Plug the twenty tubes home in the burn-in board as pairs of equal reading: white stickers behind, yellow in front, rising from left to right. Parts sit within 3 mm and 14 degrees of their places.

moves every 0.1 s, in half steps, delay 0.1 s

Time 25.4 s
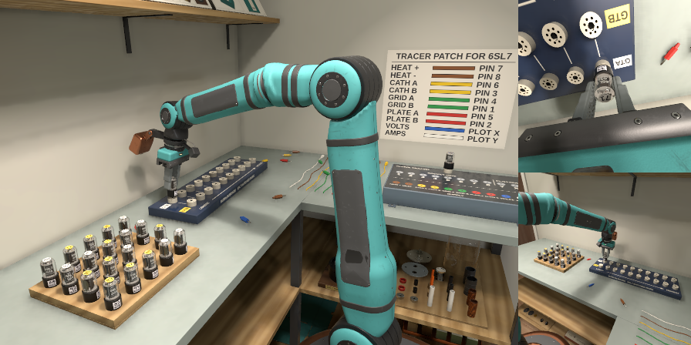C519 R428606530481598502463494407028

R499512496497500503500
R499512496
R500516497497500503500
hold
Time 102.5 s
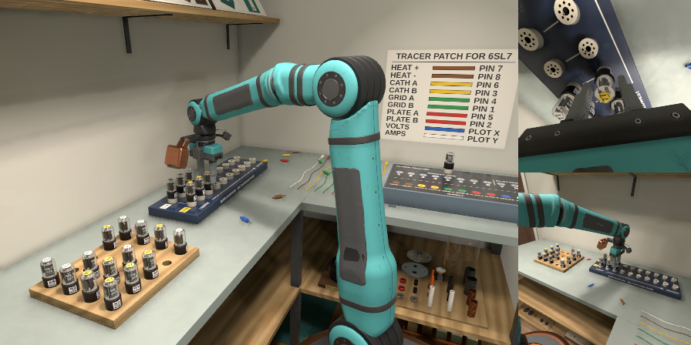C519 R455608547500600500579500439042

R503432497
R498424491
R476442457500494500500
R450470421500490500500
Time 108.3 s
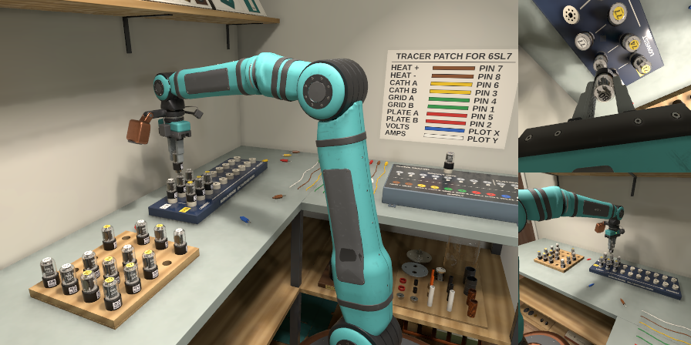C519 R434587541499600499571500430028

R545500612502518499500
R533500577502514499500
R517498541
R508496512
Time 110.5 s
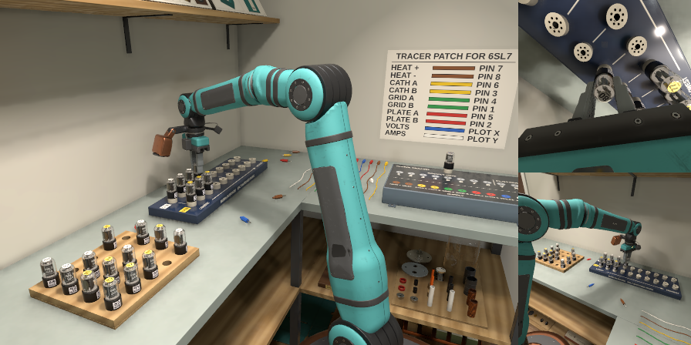C519 R443605566499600499562500421028

R499524496
R502522496
hold
hold
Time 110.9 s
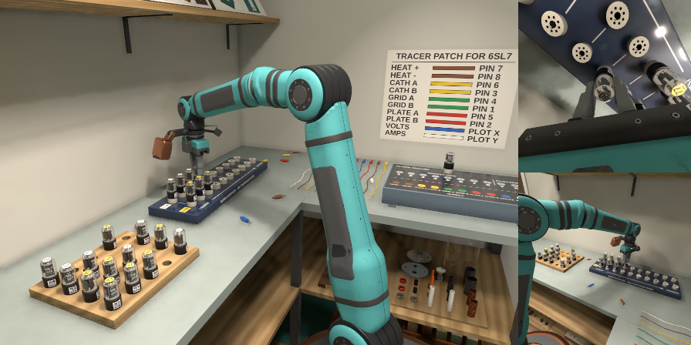C519 R443608566500600500562500421028

R502506499
R502496499
R502494499
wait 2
R503496497500500500510
R502498496500500500514
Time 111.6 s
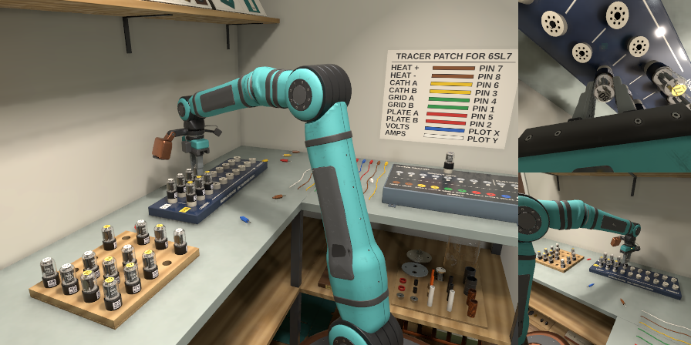C519 R443608566500600500562500421029

hold
R500494497
R502474499
R502452499
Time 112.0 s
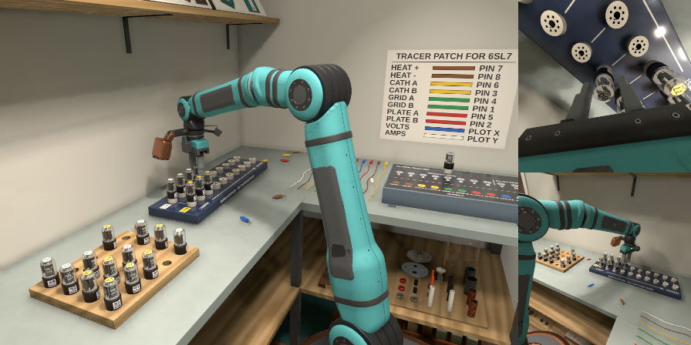C519 R443607566500600500562500421042

R503432497
R501424492
R485444455
R466470413
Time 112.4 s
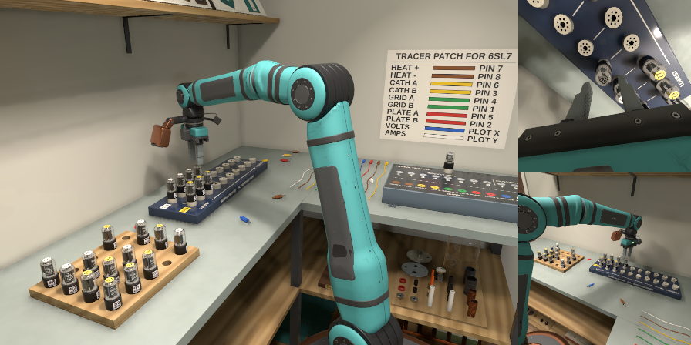C519 R443595565500600500562500421042

R455490385
R454494378
R456498379498502501500
R454498378
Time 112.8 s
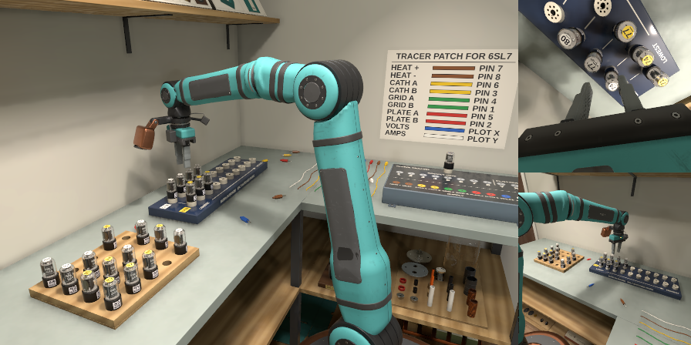C519 R434593544500600500562500421042

R454500381
R453498379
R454498378
R454498378
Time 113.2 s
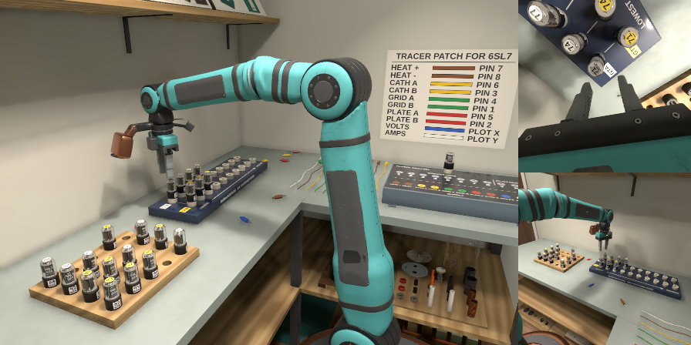C519 R425594521500600500561500421042

R454498378
R453500379500502500500
R453506379
R454512381
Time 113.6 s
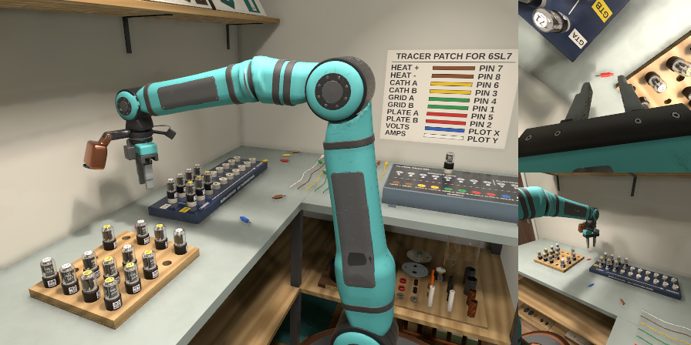C519 R416594499500600501560500420042

R456518379
R454522381
R454524381
R458522388
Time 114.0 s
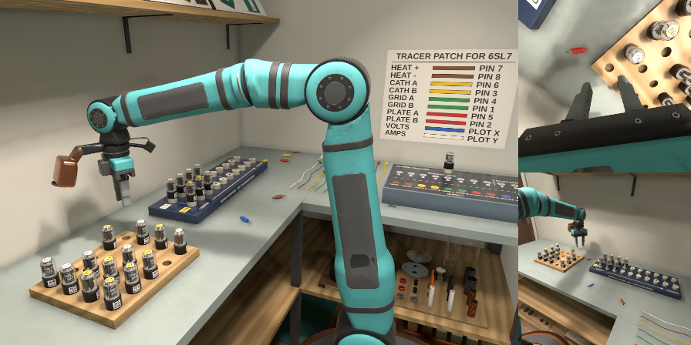C519 R408598476500600501560501420042

R470514420
R483506456
R495502486498502501500
hold
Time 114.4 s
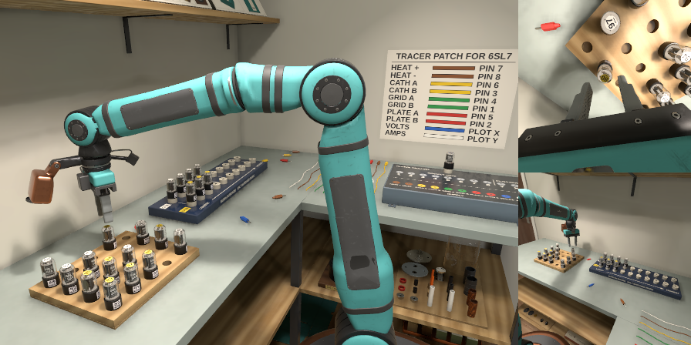C519 R402601463500600501560500420042

hold
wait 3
R501496502
hold
hold
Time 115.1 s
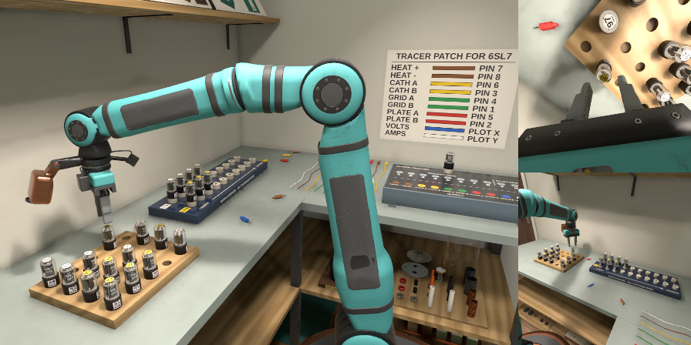C519 R402601462500600500560500420042

hold
R500528500
R500556500
R500568500
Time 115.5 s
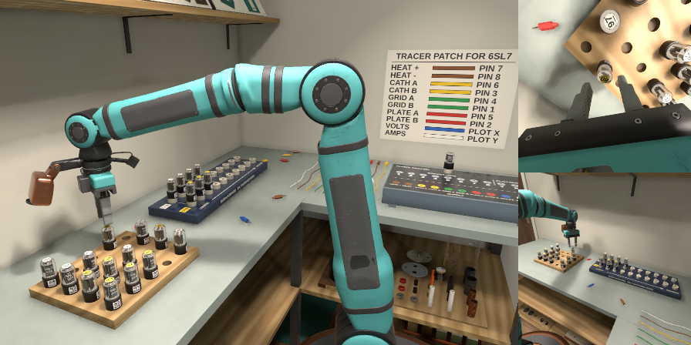C519 R402604463500600500560500420042

R502556499
R502536499
R503520500
hold
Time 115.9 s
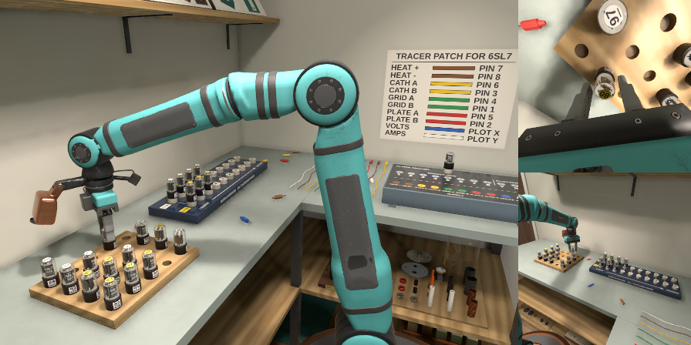C519 R402614463500600500560500420042

hold
hold
R502498499500500500460
R502498499500500500460
R502498499500500500460
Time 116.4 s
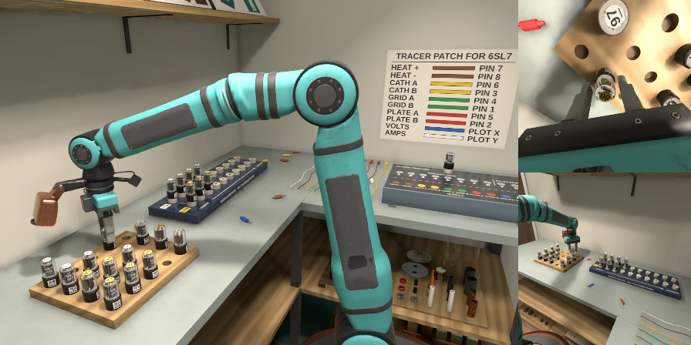C519 R402614463500600500560500420040

hold
hold
hold
R502470499
R502440499
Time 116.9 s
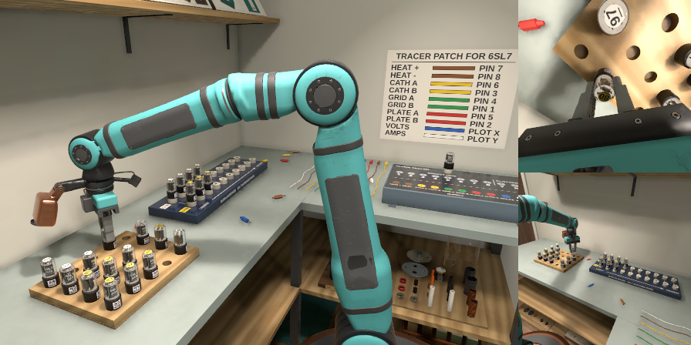C519 R402614463500600500560500420028

R502408499
R505394503
R514394522500504500500
R529408546500506500500
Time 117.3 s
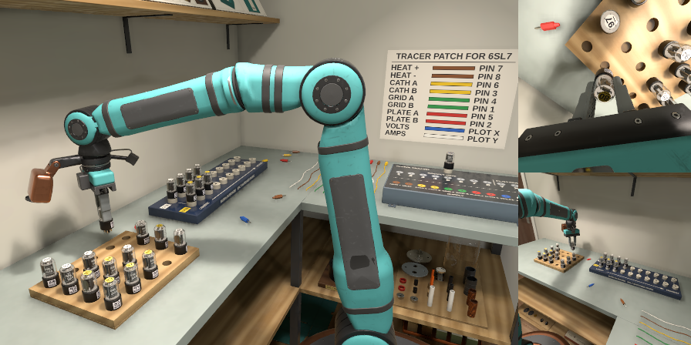C519 R402597463500600500560500420028

R545440572500508500500
R556468592500510500500
R561488601500510500500
R564494601502510499500
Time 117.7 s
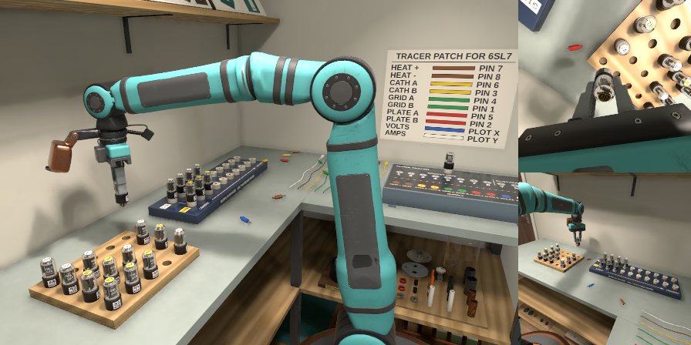C519 R411587477500600499555500416028

R564498601502510499500
R564500601502510499500
R563498602503510500500
R563498602503510500500
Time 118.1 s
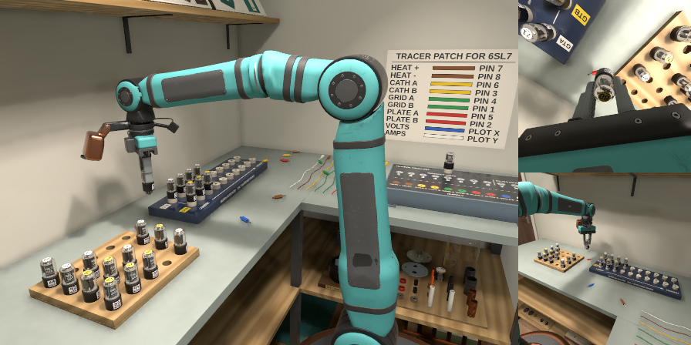C519 R422587497500600499549499413028

R563498602502510499500
R564498601502510499500
R563498599502510499500
R563498599503510500500
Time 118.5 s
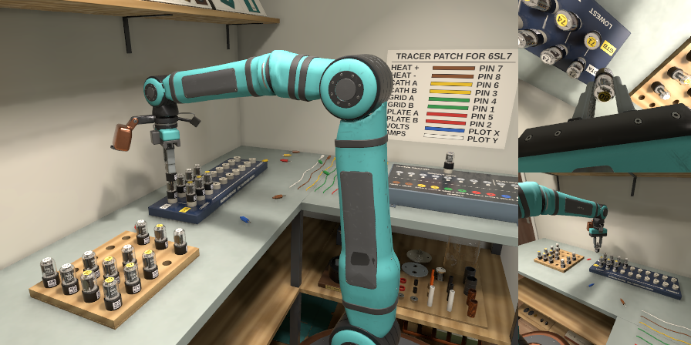C519 R434587516500600499543499410028

R563498602503510500500
R563498602502510499500
R563498602502510499500
R561498601502510499500
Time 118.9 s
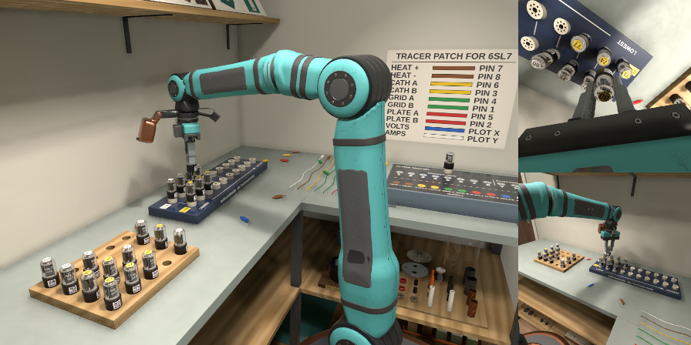C519 R446587536499600499537500407028

R564500601502510499500
R560498596502508499500
R544498568502506499500
R523498536
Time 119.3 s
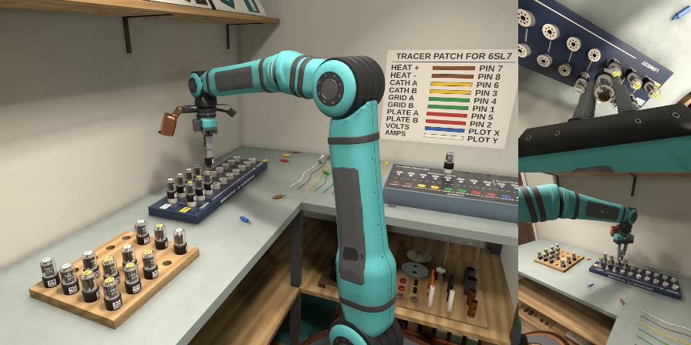C519 R457587555500600499531499405028

hold
hold
R502498499
hold
hold
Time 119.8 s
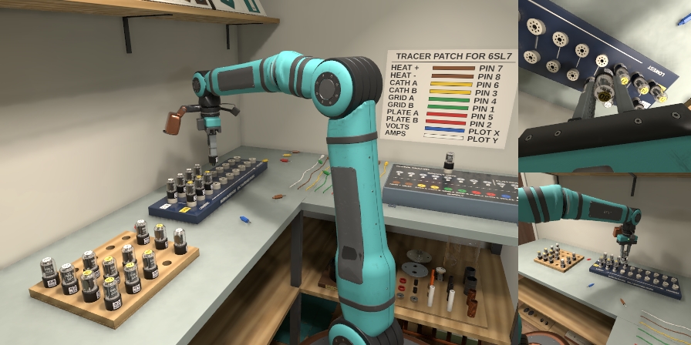C519 R459587557500600500531500405028

R504528502
R504558505
R505574506
R504568505
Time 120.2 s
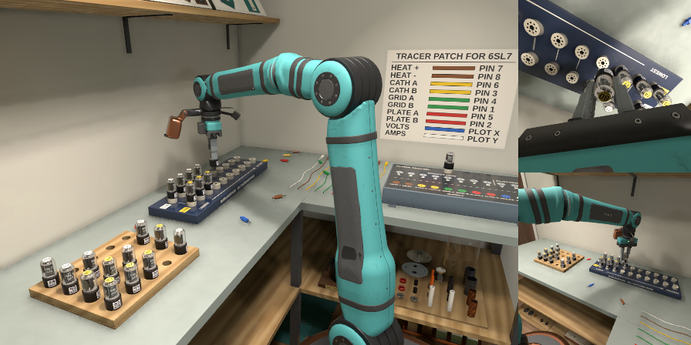C519 R459592558500600500531500405028

R503550500
R502534499
R504518502
R508510503
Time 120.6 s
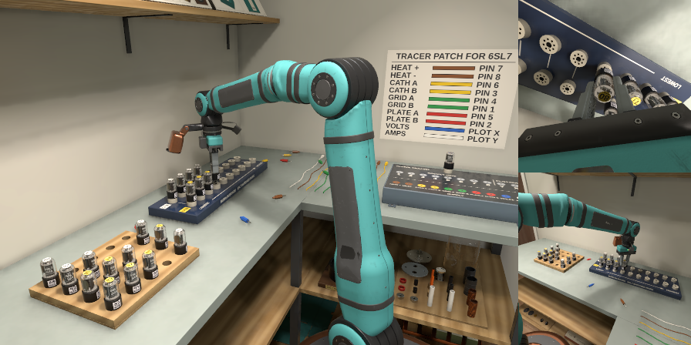C519 R459604559500600500531500405028

hold
R504506502
hold
hold
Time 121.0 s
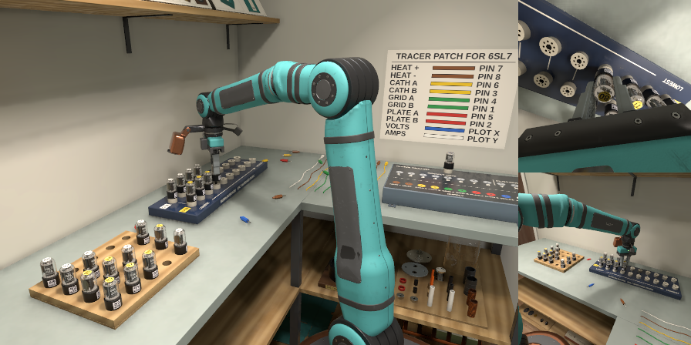C519 R460604559500600500531500405028

R503506497
R500506494
R499506493
R496506493500500500500
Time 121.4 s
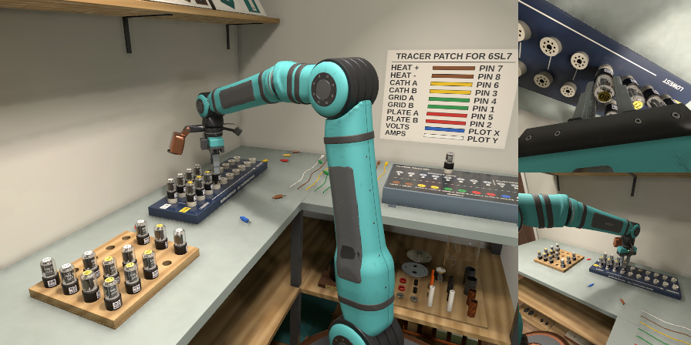C519 R460604560500600500531500405028

R496506493
hold
hold
hold
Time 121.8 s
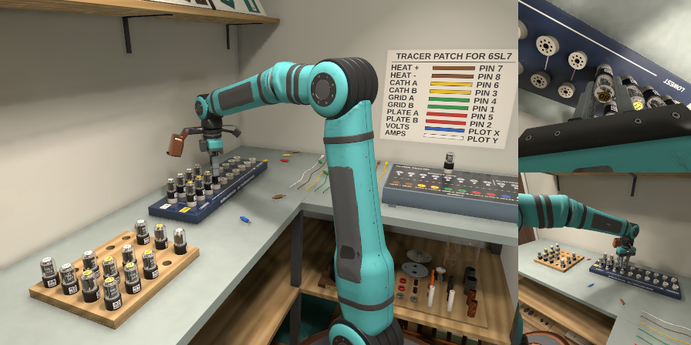C519 R459606559501600500531500405028

R502506499
R503518500
R503524500
R503520500
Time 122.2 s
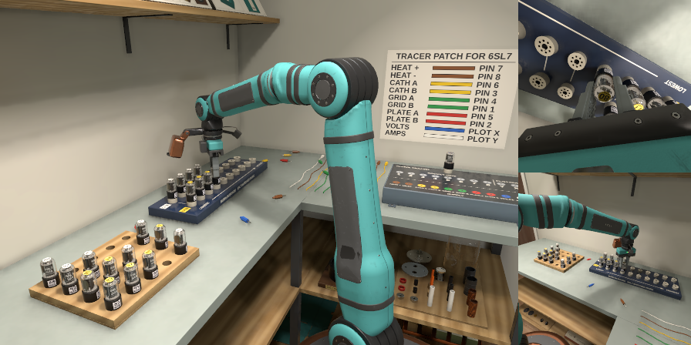C519 R460607559500600500531500405028

hold
hold
R502506499
R502496499
R502494499
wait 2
R502496499500500500510
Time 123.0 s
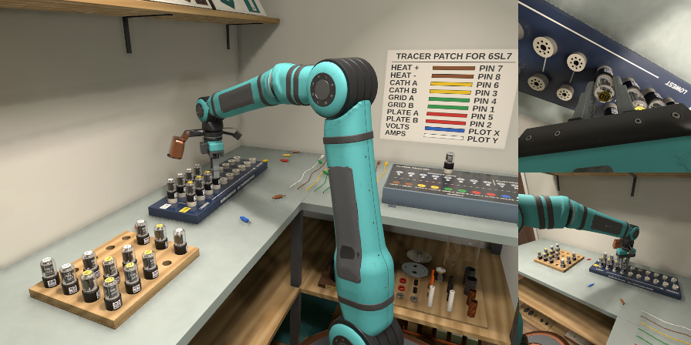C519 R460608559500600500531500405028

R502498499500500500514
hold
R502494499
R502474499
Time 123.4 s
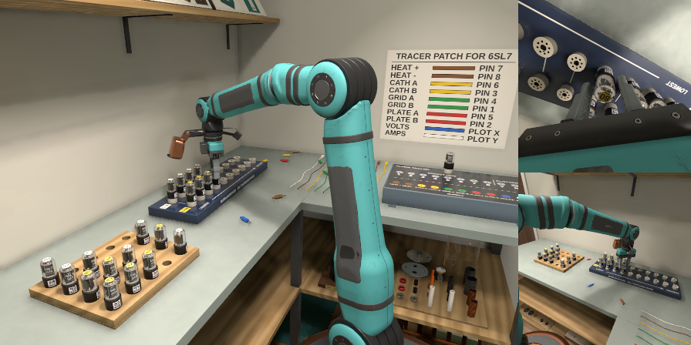C519 R460608559500600500531500405042

R502452499
R502432499
R502424490501498502500
R497442454501490502500
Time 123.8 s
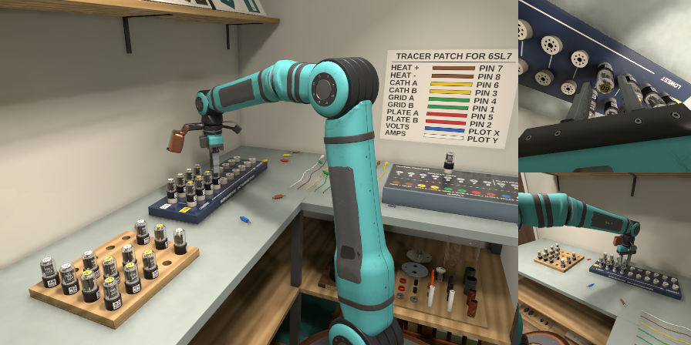C519 R460601559500600500531500405042

R492468412500482500500
R489490384500474500500
R488498380500474500500
R488498380500472500500
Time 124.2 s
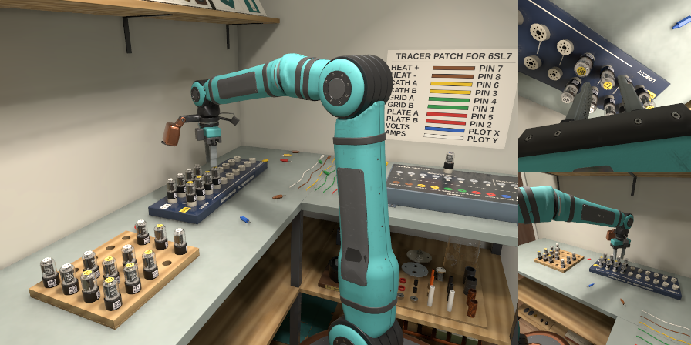C519 R458593546500600501540501408042

R488498380500474500500
R488498380498474501500
R491500380497474500500
R490500379497472500500
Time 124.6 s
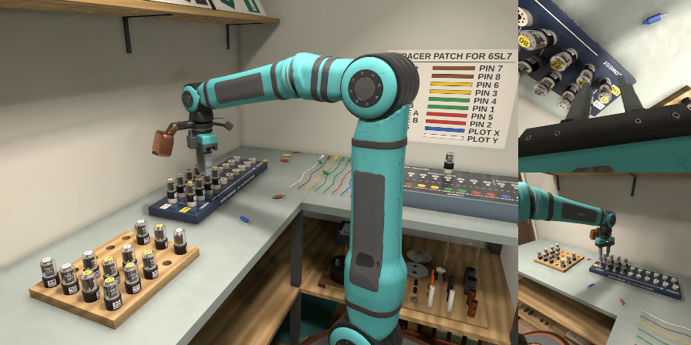C519 R456593523500600501556501417042

R488498380498472501500
R488498380498474501500
R488500380498474501500
R488508380498474501500
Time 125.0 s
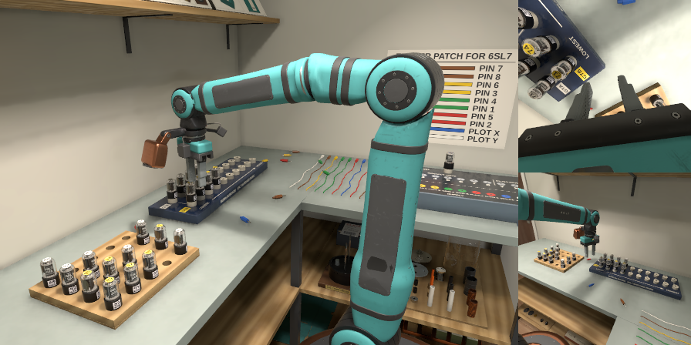C519 R453594501500600501570501428042

R490516382498472501500
R490520382497472500500
R490522382497472500500
R488520383497474500500
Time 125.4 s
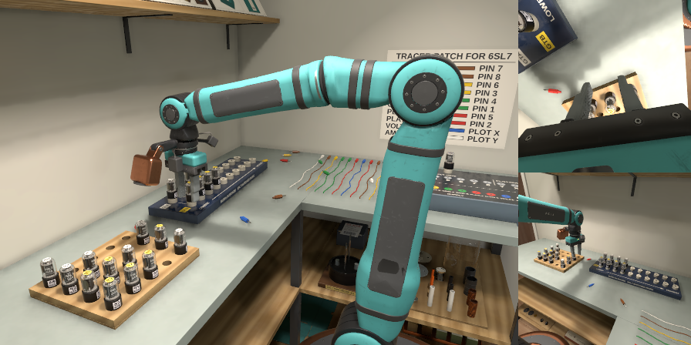C519 R451596479500600501582501442042

R491520389498476501500
R491514420498482501500
R496508456
hold
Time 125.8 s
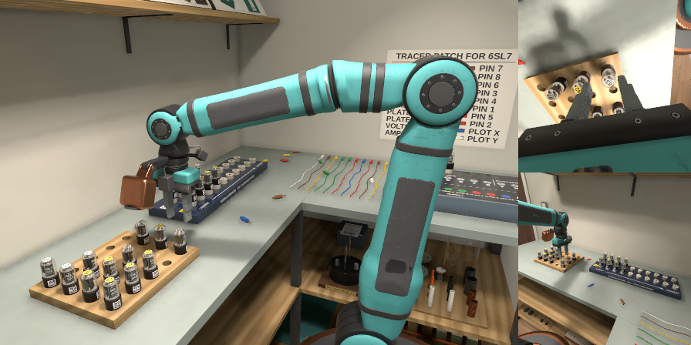C519 R449600458500600501590500456042

hold
hold
R502528499
R503556497
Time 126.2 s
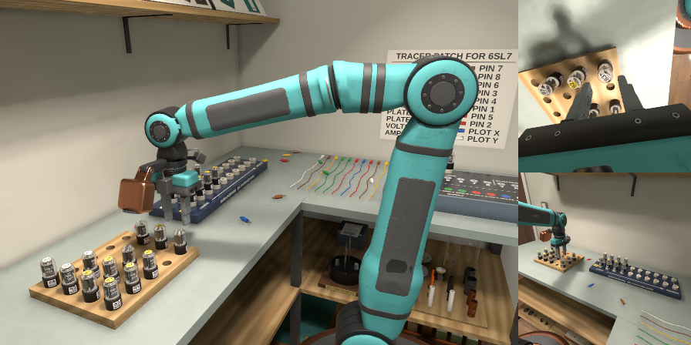C519 R449601457500600500590500457042

R504568499
R503556500
R503536500
R500518500
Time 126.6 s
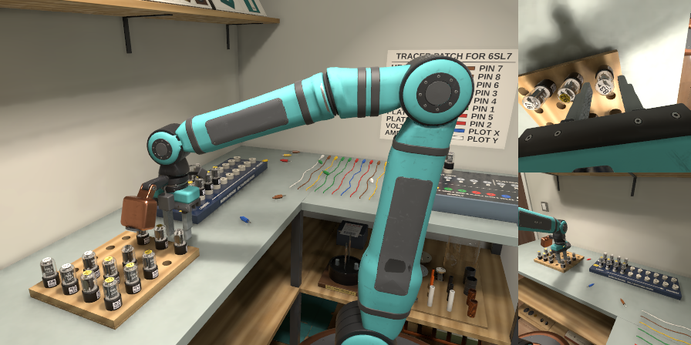C519 R449612457500600500590500457042

R502506499
hold
hold
R503498500500498500460
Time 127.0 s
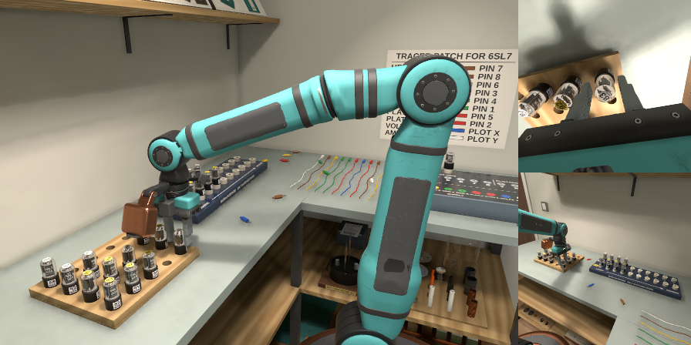C519 R449614456500600500590500457042

R503498500500498500460
R503498500500500500467
R500498500
hold
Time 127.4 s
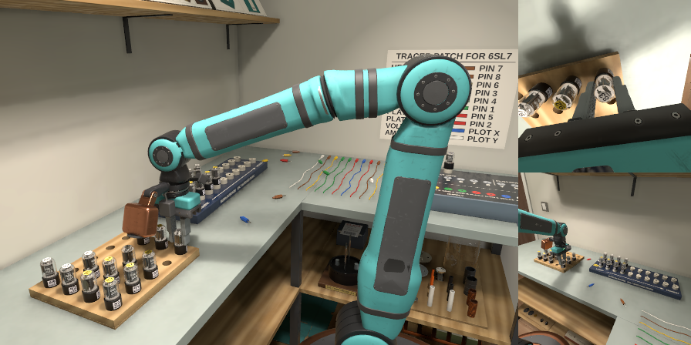C519 R449614457500600500590500457028

hold
hold
R503470500
R503440500
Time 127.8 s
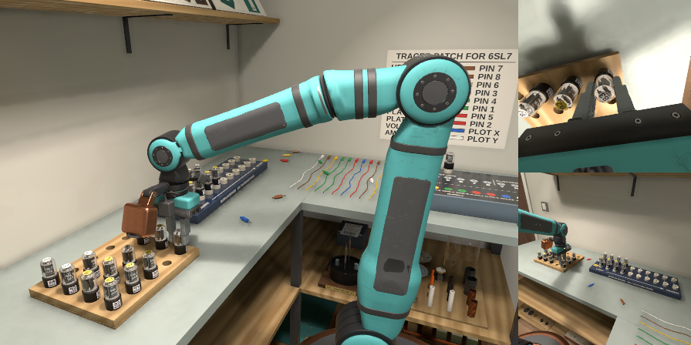C519 R449614457500600500590500457028

R503408500
R501394504
R501394528500506500500
R502408560500510500500
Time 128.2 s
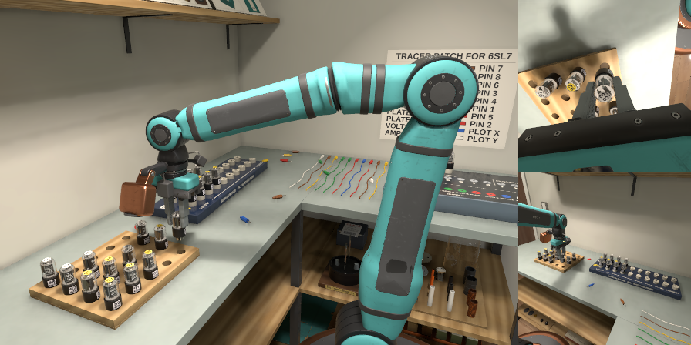C519 R449600457499600500590500457028

R501440592500514500500
R501470616502514499500
R500490628502514499500
R502498631502514499500
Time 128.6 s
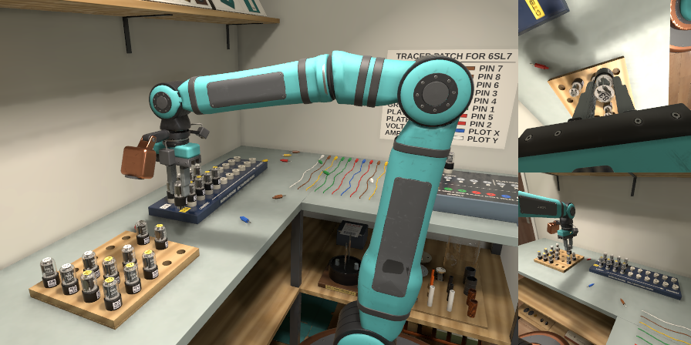C519 R449587472499600499587500450028

R502500631503514500500
R502500631503514500500
R500500630503514500500
R501500629502514499500
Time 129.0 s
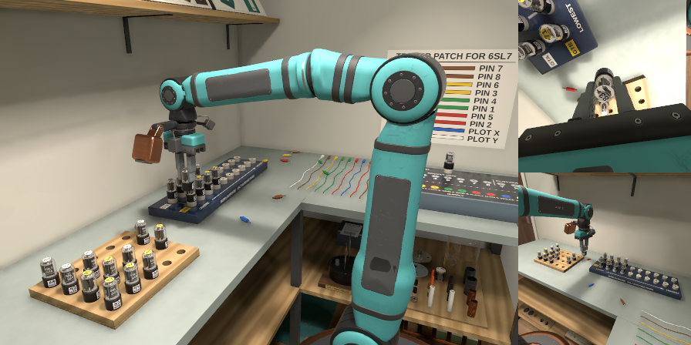C519 R449587497499600499582500443028

R502500631502514499500
R502500631502514499500
R501500629503514500500
R501500629503514500500
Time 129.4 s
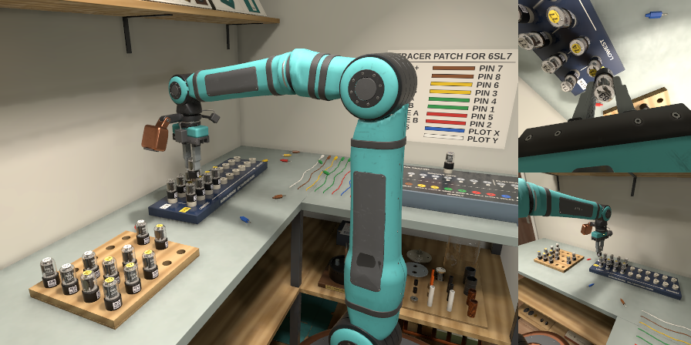C519 R449587521499600499576500435028

R501500629503514500500
R501500629502514499500
R501500629502514499500
R501500629502514499500
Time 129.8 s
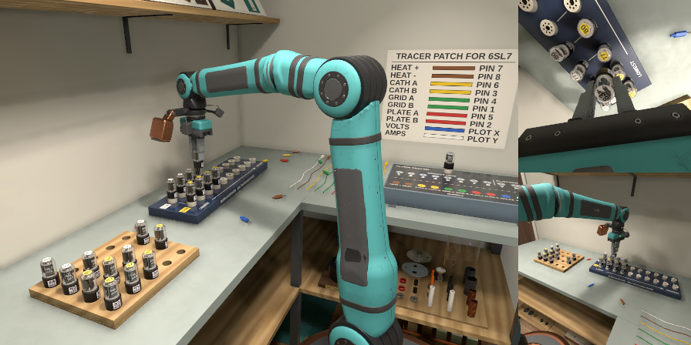C519 R448587546499600499570500428028

R501500629503514500500
R502500621503512500500
R501500587503510500500
R503498546
